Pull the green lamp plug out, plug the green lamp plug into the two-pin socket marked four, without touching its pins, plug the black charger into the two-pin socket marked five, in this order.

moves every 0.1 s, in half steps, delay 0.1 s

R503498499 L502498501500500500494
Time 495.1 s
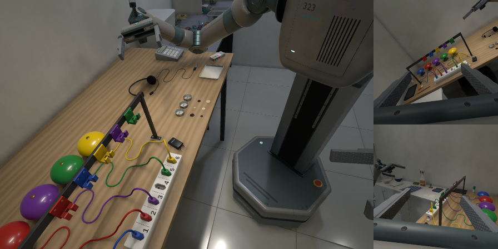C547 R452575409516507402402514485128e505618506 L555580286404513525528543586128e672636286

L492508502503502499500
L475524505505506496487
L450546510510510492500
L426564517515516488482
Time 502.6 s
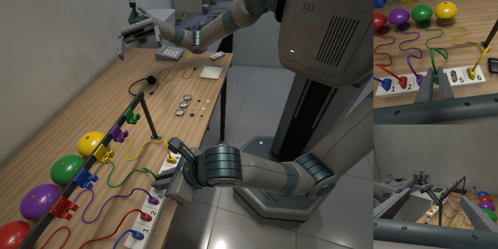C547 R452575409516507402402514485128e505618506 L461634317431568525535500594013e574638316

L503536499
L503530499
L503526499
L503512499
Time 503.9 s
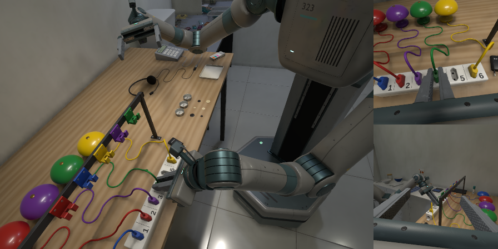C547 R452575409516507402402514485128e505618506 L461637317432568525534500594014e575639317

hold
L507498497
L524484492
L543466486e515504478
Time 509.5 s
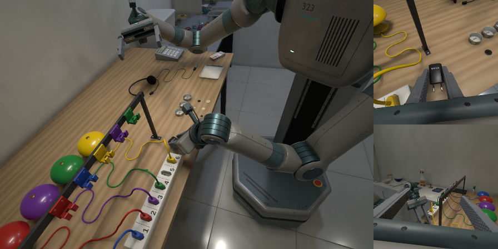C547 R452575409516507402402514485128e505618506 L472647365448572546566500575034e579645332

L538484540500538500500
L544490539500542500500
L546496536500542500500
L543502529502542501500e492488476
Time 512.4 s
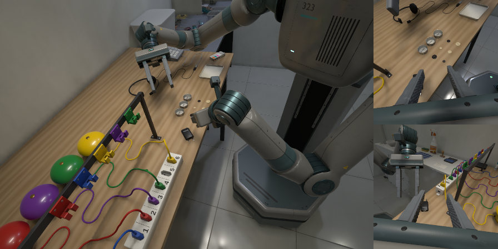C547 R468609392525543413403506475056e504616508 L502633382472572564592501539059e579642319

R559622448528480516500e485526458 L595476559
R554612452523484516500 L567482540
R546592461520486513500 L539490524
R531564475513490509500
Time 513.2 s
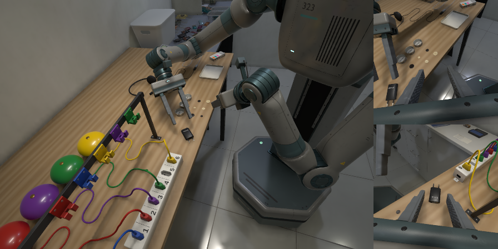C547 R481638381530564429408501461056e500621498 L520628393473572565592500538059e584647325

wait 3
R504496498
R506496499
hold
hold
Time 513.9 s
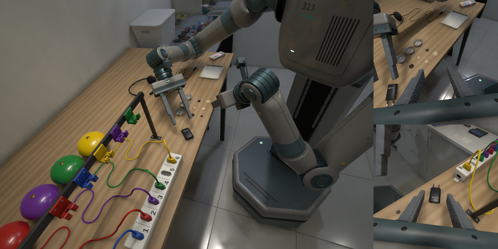C547 R482637380530564430408501461056e500621498 L520628393474572565592500538059e584647325

hold
R507524486499500502496
R513548473
R516556470
R511546476500502500500
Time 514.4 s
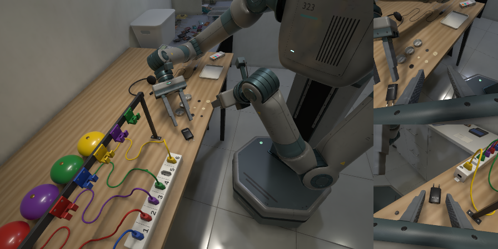C547 R482641379530564429408500461052e501623497 L520628393474572565592500538059e584647325

R507530486
R506518492
R505508496
R504504498
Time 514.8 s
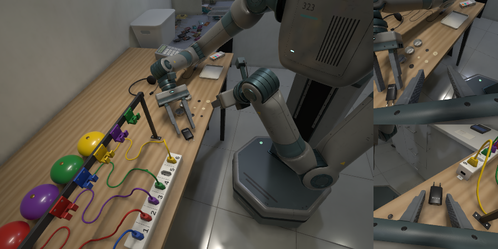C547 R484647376529564429408500462052e504627495 L520628393474572565592500538059e584647325

hold
hold
R503498499500500500460
R503498499500500500460
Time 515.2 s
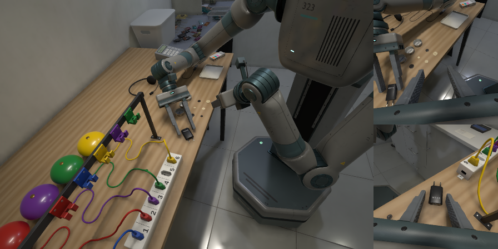C547 R484648375529564429407500462052e504627495 L520628393474572565592500538059e584647325

R503498499500500500466
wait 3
R498482506
R497466512501500503500
R498446506504498508500
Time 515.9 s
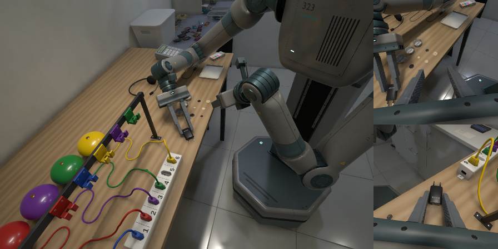C547 R484648375529564429407500462034e504627495 L520628393474572565592500538059e584647325

R503434492507498514500
R508426462512496525500e438478446
R509422436515494532500e422482411
R507422418515492539500e415484380
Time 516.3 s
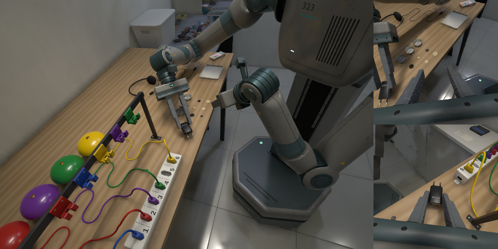C547 R484638375525568432408495461034e498622493 L520628393474572565592500538059e584647325

R502424407515492542500
R494430402511490544500
R486436399509490544500
R484450410506490538500
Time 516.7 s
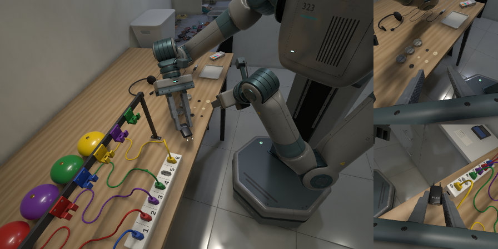C547 R484627360512578439413479455034e484619472 L520628393474572565592500538059e584647325

R484466427504488534500
R490480454501460544500
R496490478500428560500
R500494493500402572500
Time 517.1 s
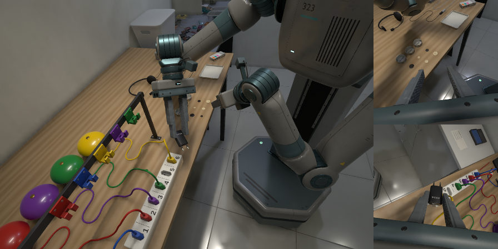C547 R481620347500582442424462447034e476615455 L520628393474572565592500538059e584647326

R503496499501392578500
R503496499501390580500e480460523
R504498501501388580500
R504498501501388580500
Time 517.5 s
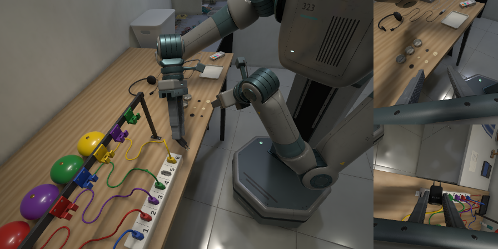C547 R480620347498581442486442420034e472608458 L520628393474572565592500538059e584647326

R503498499503388582500
R503498499503388582500
R502496497504392577500
R495494482504420563500
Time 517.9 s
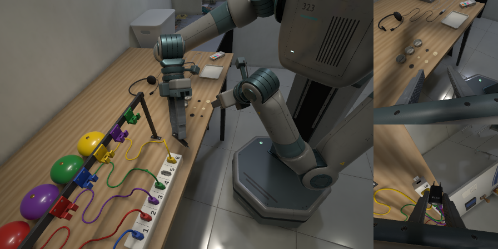C547 R481620346498581442560454434034e469601461 L520628393474572565592500538059e584647326

R487490462503454545500
R475490437502480537500
R464492418499490538500
R454500414498492539500e499510420
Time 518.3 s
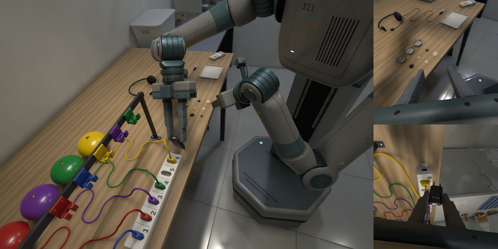C547 R478619342494581442590479461034e467597457 L520628393474572565592500538059e584647326

R449508422496494538500
R457522449495496528500
R468534476
R482528495497500508500
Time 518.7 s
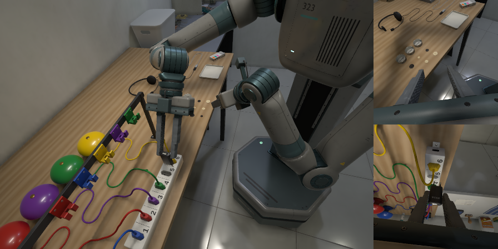C547 R470620329480578440594497465034e467599446 L520628393474572565592500538059e584647326

hold
R500504500
hold
hold
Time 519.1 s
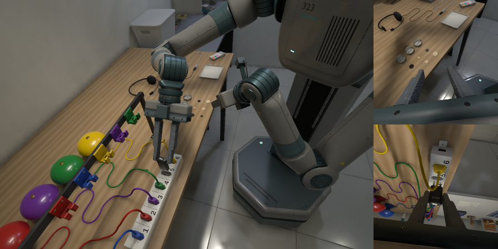C547 R468624328478576439594500465034e468601447 L520628393474572565592500538059e584647326

hold
R500512500502500501500
R500526500
R500538500
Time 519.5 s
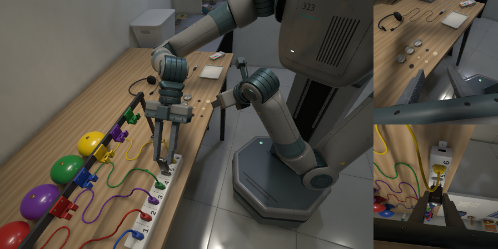C547 R468625328478577440594500465034e468601447 L520628393474572565592500538059e584647326

R503540499
R503536499
R504534501
R503530499
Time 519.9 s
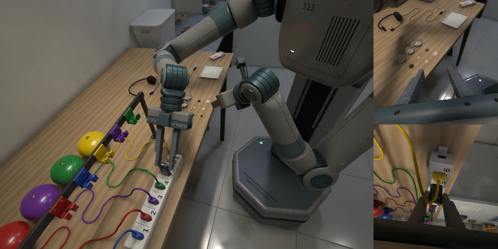C547 R468632328478577440594500465034e469604448 L520628393474572565592500538059e584647326

R503530499
R503534499
R503536499
R502530501
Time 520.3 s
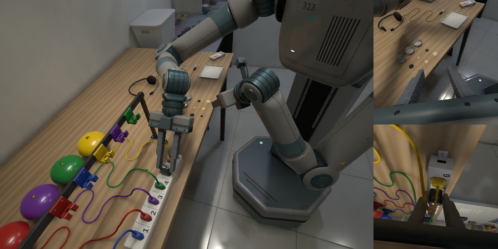C547 R468635328477576439594501465034e470606450 L520628393474572565592500538059e584647326

R502526501 L501500498
R502510501
R502496501
R503492502
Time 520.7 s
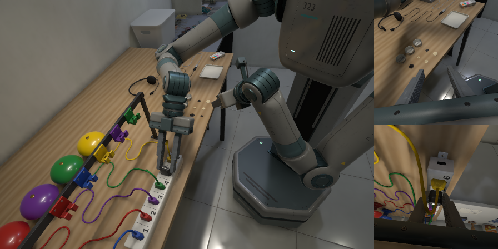C547 R468637328477575439594500466034e471607450 L520628393474572565592500538059e584647325

hold
hold
hold
R503492502500502500522
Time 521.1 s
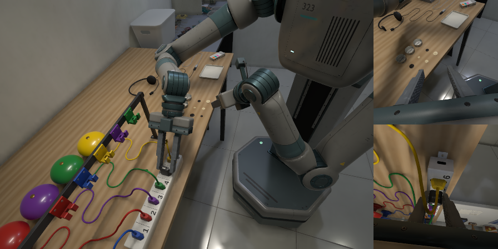C547 R468637328478577440594500465034e470606450 L520628393474572565592500538059e584647326

hold
hold
hold
R503492499
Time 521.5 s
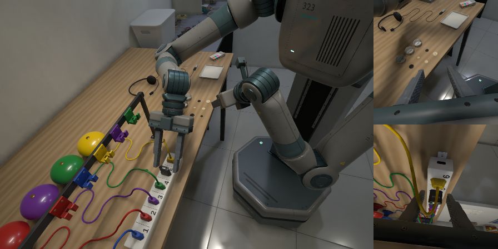C547 R468636328477577440594500465056e470606450 L520628393474572565592500538059e584647326

R504478501
R507458504
R509440508e488478492
R516426516500500500508e484470494
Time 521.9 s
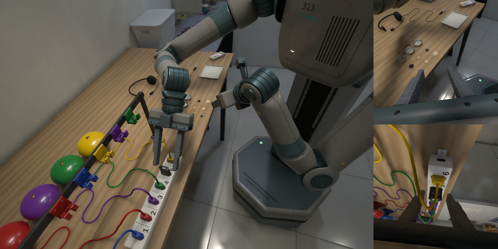C547 R468632329477577440594500465056e470604449 L520628393474572565592500538059e584647326

R524416526e482464498
R533408537500498500510e481458507
R541402547
R544408549502500501506
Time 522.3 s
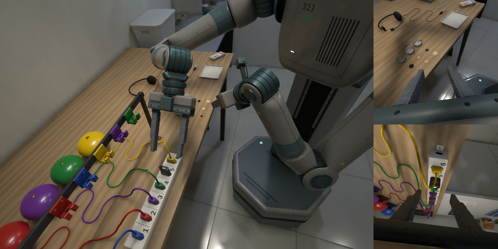C547 R472619333477577440594500465074e467599449 L520628393474572565592500538059e584647326

R540422544
R529446532
R518470517
hold
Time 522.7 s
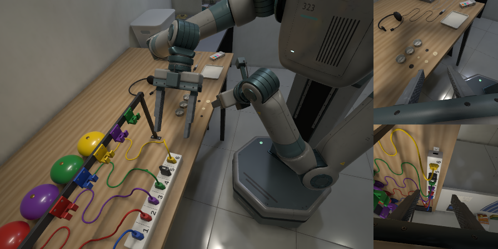C547 R477607340477577440594501465080e464592451 L520628393474572565592500538059e584647326

hold
hold
hold
hold
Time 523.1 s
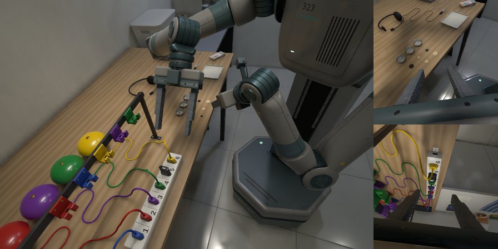C547 R478606340477577440594501465080e464591451 L520628393474572565592500538059e584647326

hold
hold
hold
hold
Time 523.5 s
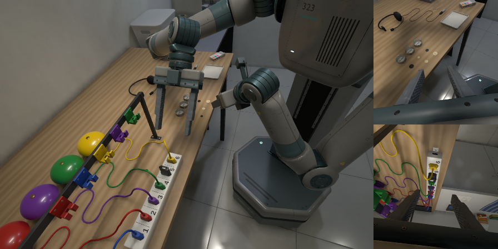C547 R478606340477577440594501465080e464591451 L520628393474572565592500538059e584647326

done
